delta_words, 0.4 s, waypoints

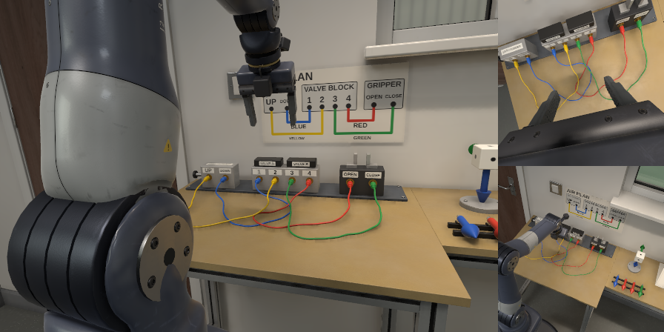R 49 74 677, 12 91 39, 95 1 -31, 80. Camera 318, -2 25 97, 100 6 0

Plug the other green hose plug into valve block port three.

done
